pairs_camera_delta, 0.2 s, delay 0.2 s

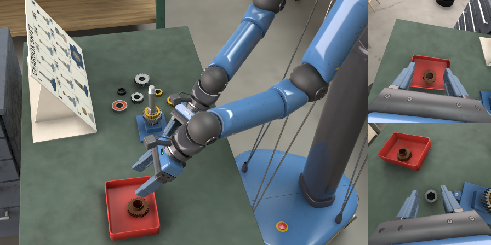R -35 64 1450, -53 82 22, -65 -56 51, 53. L -107 140 1243, -68 57 46, -15 -72 68, 68. Base. Camera 1155, 3 -69 -72

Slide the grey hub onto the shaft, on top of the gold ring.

R: position x=-8 y=+30 z=+22 | L: position x=+0 y=+0 z=+0 | base forward=+0 left=+0 turn_left=+0.0
